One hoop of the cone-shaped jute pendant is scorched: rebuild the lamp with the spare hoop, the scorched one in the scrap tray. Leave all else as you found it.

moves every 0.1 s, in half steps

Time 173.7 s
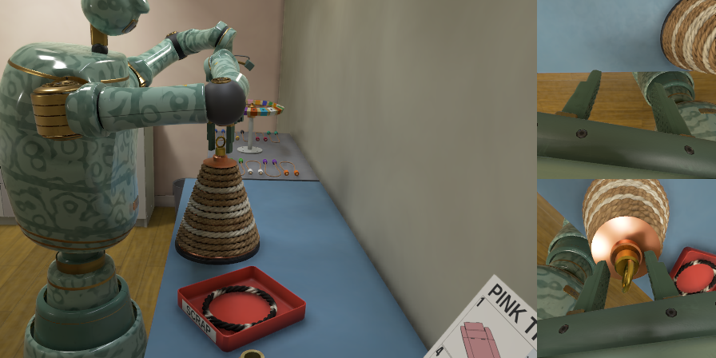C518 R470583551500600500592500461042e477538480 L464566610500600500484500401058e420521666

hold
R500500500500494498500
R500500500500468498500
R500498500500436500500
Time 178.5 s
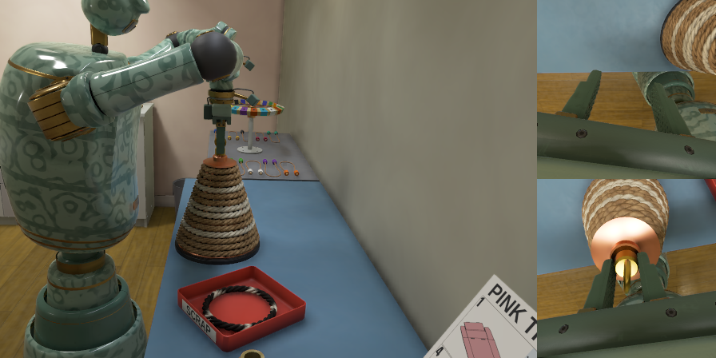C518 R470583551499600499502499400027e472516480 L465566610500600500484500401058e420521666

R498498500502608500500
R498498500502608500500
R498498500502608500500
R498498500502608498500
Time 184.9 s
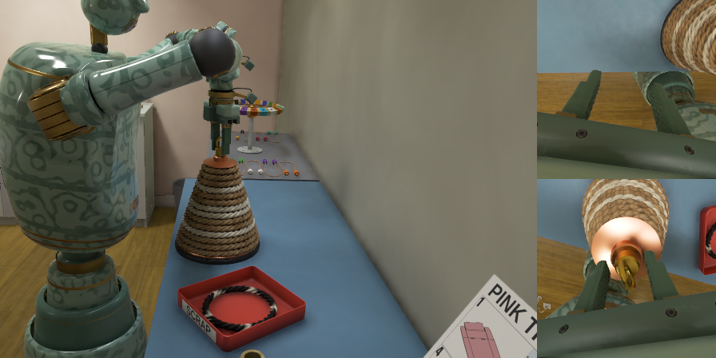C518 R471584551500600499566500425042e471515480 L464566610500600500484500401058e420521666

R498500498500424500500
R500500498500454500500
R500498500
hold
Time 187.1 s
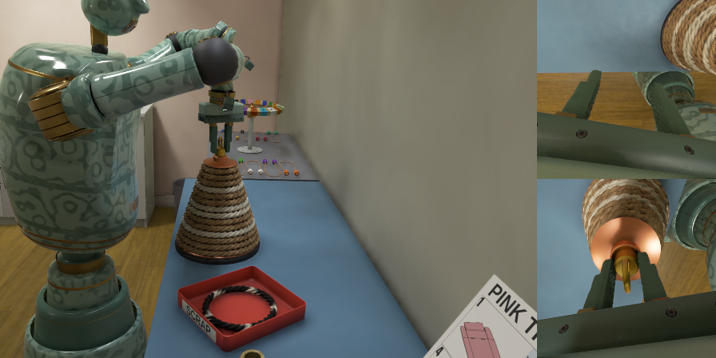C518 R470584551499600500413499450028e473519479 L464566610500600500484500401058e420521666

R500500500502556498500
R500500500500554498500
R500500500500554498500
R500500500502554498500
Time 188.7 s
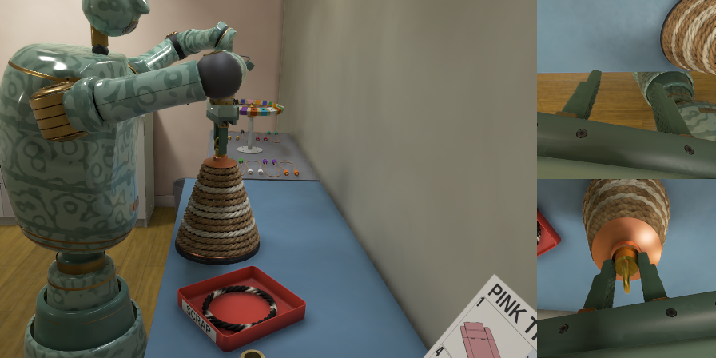C518 R470584551500600500460500592027e475525479 L465566610500600500484500401058e420521666

R498498500500554500500
R500498500502554500500
R500498500502554500500
R500498500502554500500
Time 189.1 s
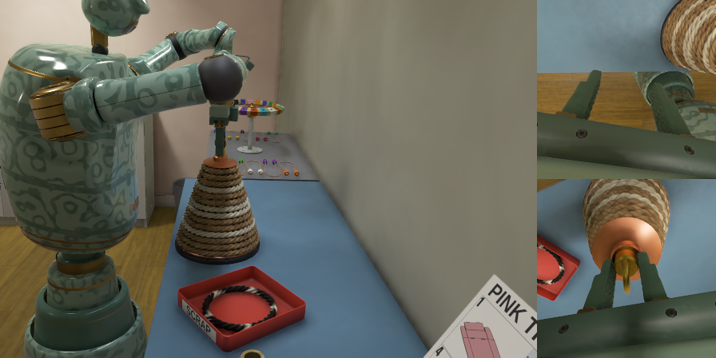C518 R470584551500600500506500600027e475527479 L464566610500600500484500401058e420521666

R500498500502554500500
R500498500502554500500
R500498500502554498500
R500498500502554498500
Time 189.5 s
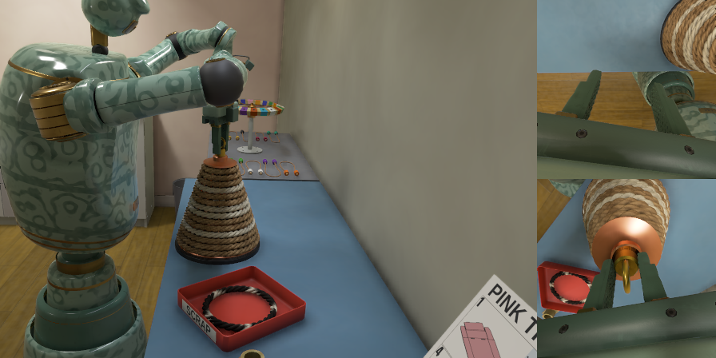C518 R470584551500600500547500589027e476529479 L464566610500600500484500401058e420521666

R500498500502554500500
R500498500502554500500
R500498500502554498500
R500498500502552498500
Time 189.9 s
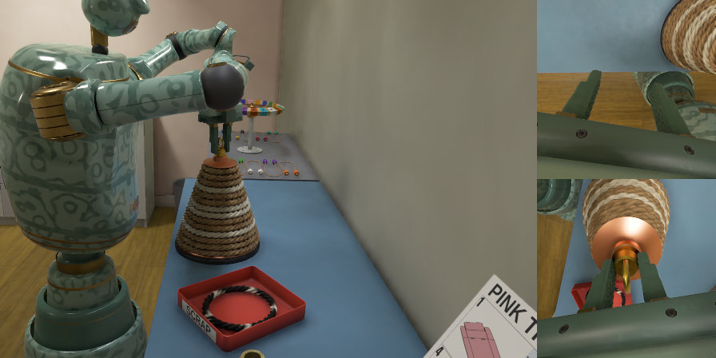C518 R470584551500600500578500562027e476531479 L464566610500600500484500401058e420521666

R500498500502554500500
R500498500502554500500
R500498500502554498500
R500498500500554498500
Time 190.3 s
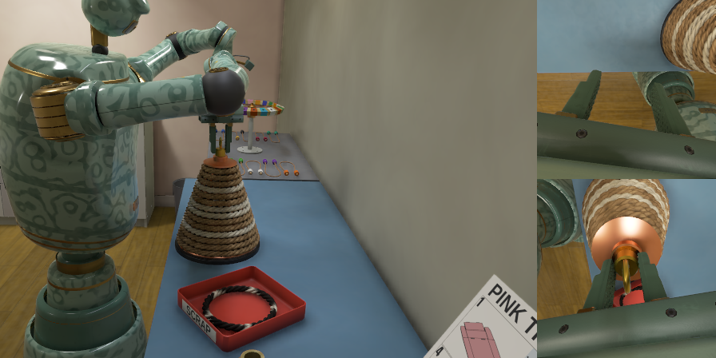C518 R470584551500600500597500525027e476533479 L464566610500600500484500401058e420521666

R500498500500554498500
R500498500502554498500
R500498500502554498500
R500498500500552500500
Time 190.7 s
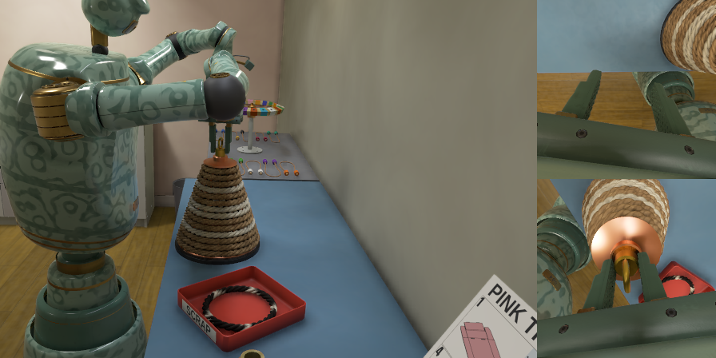C518 R470584551500600500599500483027e477536479 L464566610500600500484500401058e420521666

R500498500500546500500
R500496500500538498500e501516506
R500496500500522500500
hold
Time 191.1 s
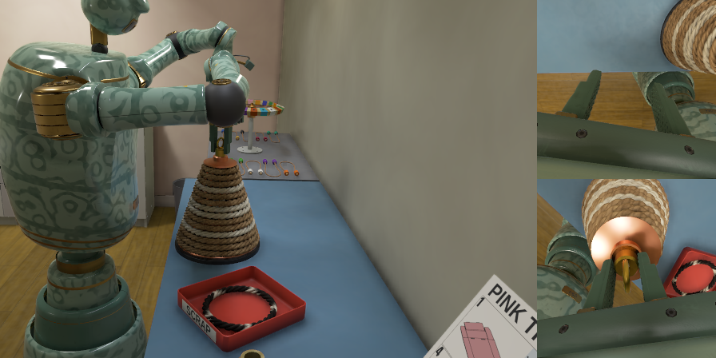C518 R470584551500600499592500461027e477539480 L464566610500600500484500401058e420521666

hold
hold
R498496500500500500515
hold
R498500500
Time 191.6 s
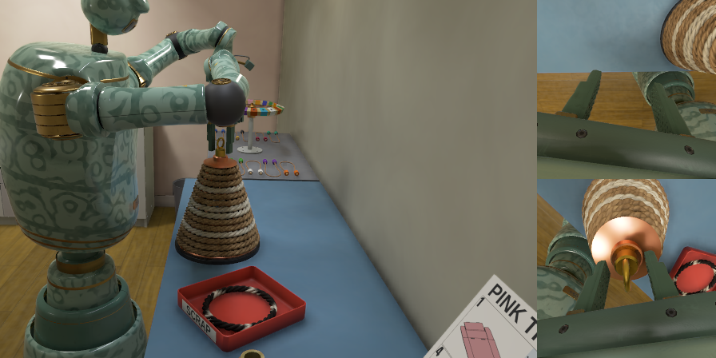C518 R470584551500600499592500461042e477538480 L464566610500600500484500401058e420521666

hold
R500500500500480500500
R500498500500448498500
R498498500500422498500
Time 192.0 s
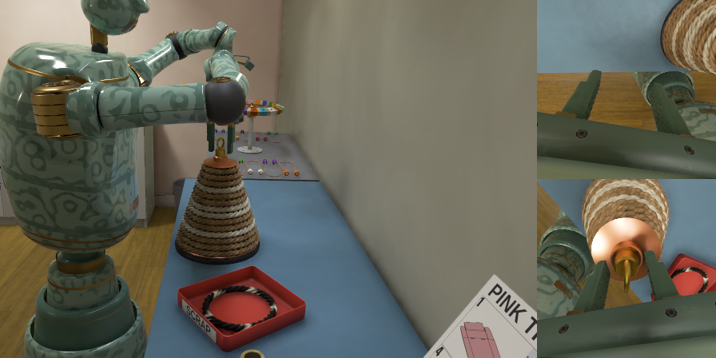C518 R471584551501600499598499479042e477537480 L464566610500600500484500401058e420521666

R498500498500404500500
R500500498498396500500
R498498500498394500500
R498498500500394500500
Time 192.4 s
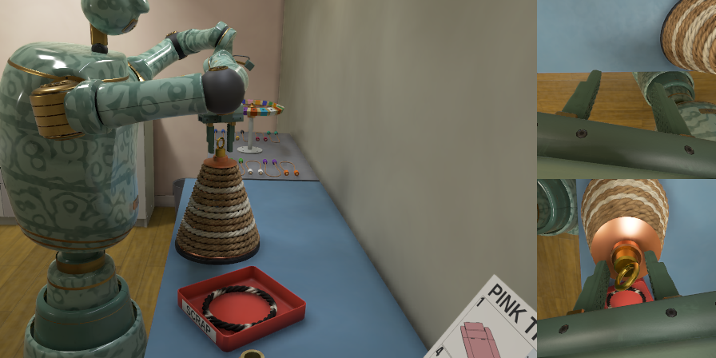C518 R471584551501600500590499544042e476532479 L464566610500600500484500401058e420521666

R498500500500394500500
R500500500498392500500
R500498500498392500500
R498498500500394500500
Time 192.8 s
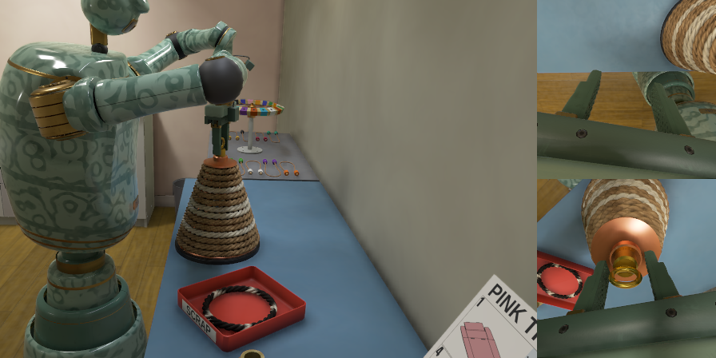C518 R470584551500600500518500598042e475527479 L464566610500600500484500401058e420521666

R498498498500394500500
R500498498500394500500
R500500500500394500500e498492498
R500500500500394500500
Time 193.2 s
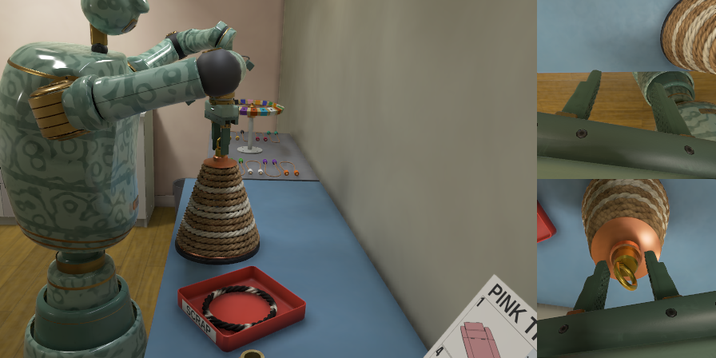C518 R470584551500600501441499581042e474524479 L464566610500600500484500401058e420521666

R498498500498394500500
R498498500500400498500
R498500498500410500500
R500500498500434500500
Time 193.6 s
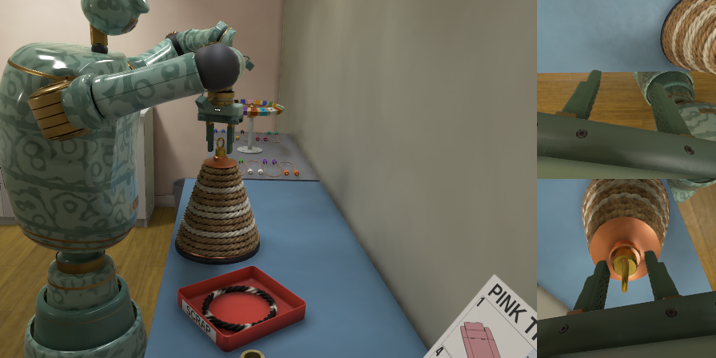C518 R470584551499600500402499518042e473521479 L464566610500600500484500401058e420521666

R500498500500470500500
hold
hold
R498500500500502500475
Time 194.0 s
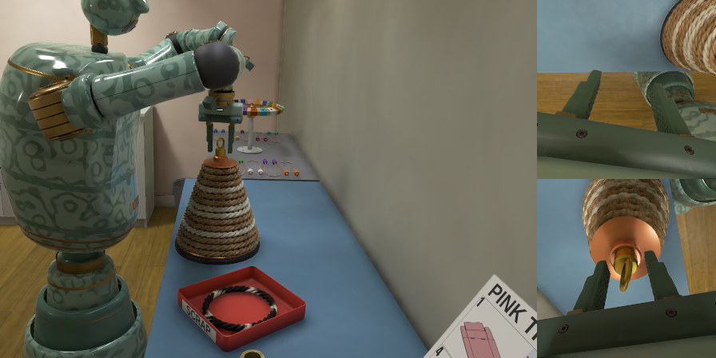C518 R470584551499600500400499504042e473521479 L464566610500600500484500401058e420521666

hold
hold
hold
R500500498500512500500
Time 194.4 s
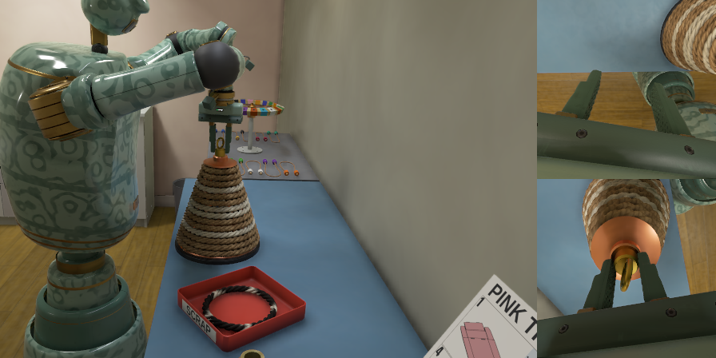C518 R470584551499600501400499506027e473521479 L464566610500600500484500401058e420521666

R500500500500534500500
R498500500500550500500
R498500500500554500500
R498500500500554500500
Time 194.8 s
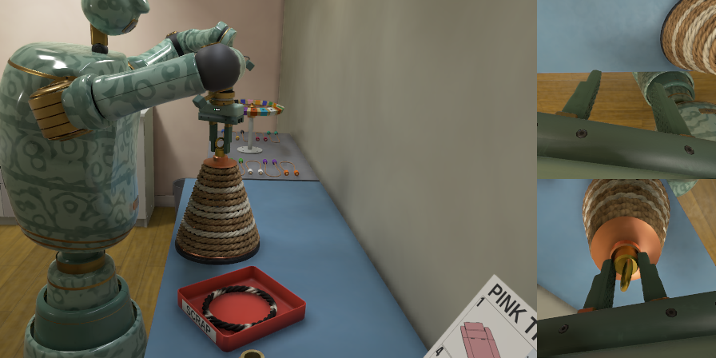C518 R470584551500600500409500542027e473522479 L465566610500600500484500401058e420521666

R498500500500554500500
R498500500500554500500
R498500500502554500500
R498500500502554500500
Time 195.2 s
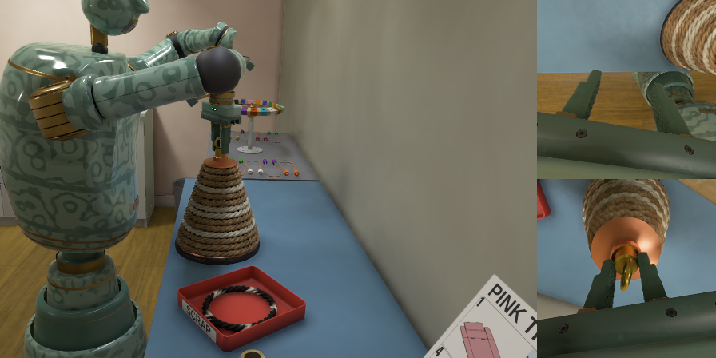C518 R471584551500600501434500575027e474523479 L465566610500600500484500401058e420521666

R498498500500554500500
R498498500500554500500e504514500
R498498500502554500500
R498498500502554500500
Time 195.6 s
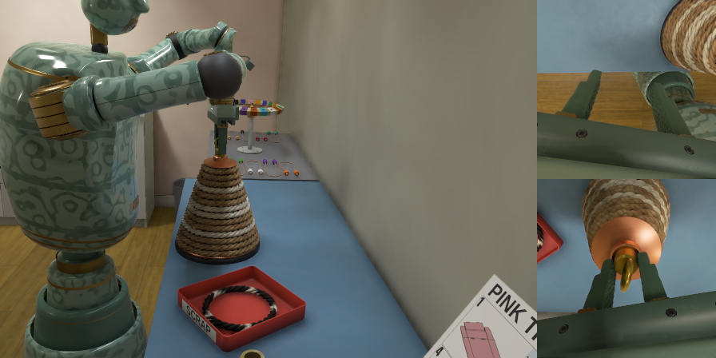C518 R471584551500600500471500596027e475525479 L465566610500600500484500401058e420521666

R498498500502554500500
R498498500502554500500
R498498500502554500500
R498498500502554502500
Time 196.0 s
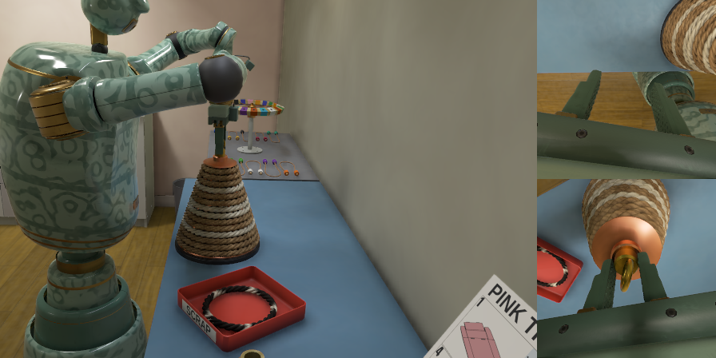C518 R471584551501600500507500600027e475527479 L465566610500600500484500401058e420521666

R498498502502554502500
R498498502502554500500
R498498502502552500500
R498498502502552500500
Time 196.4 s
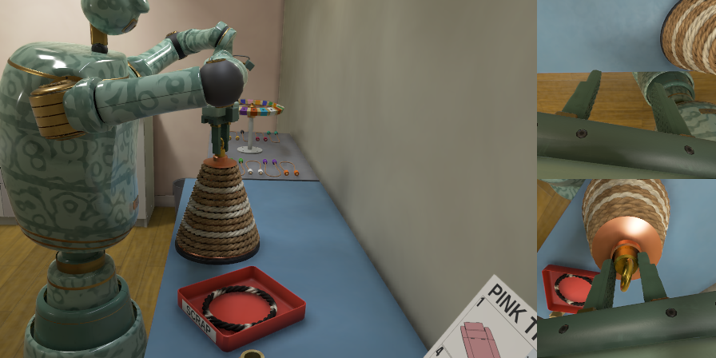C518 R471584551500600500551500586027e476529479 L465566610500600500484500401058e420521666

R498498502502554500500
R498498502502546500500
R500498502502532500500
R500498502502522500500
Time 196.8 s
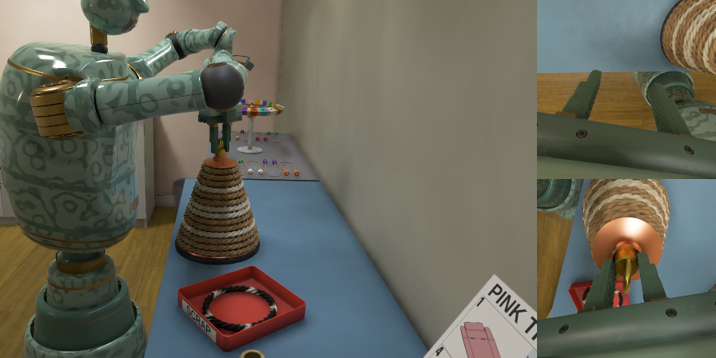C518 R470584551500600500573500569027e476531479 L464566610500600500484500401058e420521666

R498500500500496500500
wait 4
R500496500
hold
R500494500
hold
hold
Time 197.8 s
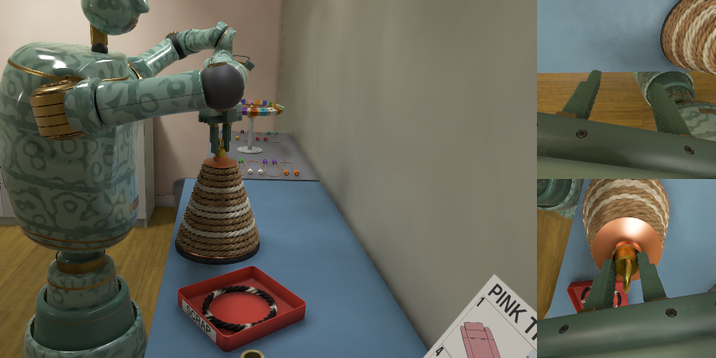C518 R470584551500600500572500570027e476530479 L464566610500600500484500401058e420521666

R498500500
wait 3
R498498500500500500531
hold
hold
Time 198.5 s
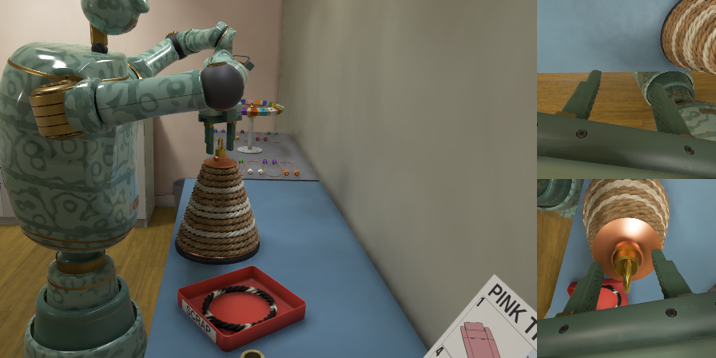C518 R470584551500600500572500570058e476530479 L464566610500600500484500401058e420521666

hold
R500492498
R500472498
R498448498
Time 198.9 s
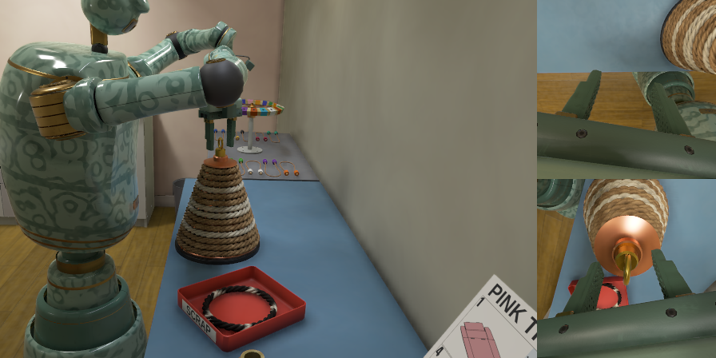C518 R470580551500600500572500570058e475529479 L465566610500600500484500401058e420521666

R498424498
R499418488
R501436470
R505460445
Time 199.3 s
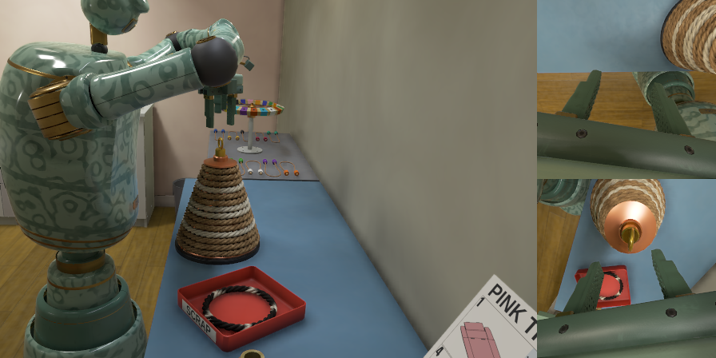C518 R471564546500600500572500570058e473519476 L464566610500600500484500401058e420521666

R508482419
R508494401
R509498393
R509500393
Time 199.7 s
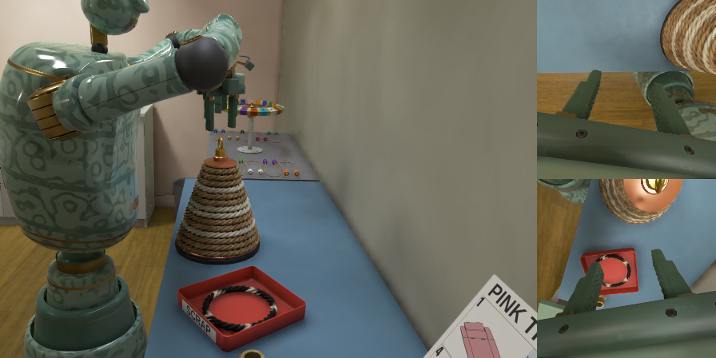C518 R473563524500600501572499570058e470518456 L464566610500600500484500401058e420521666

R509500393
R510500395
R510500395
R507500405
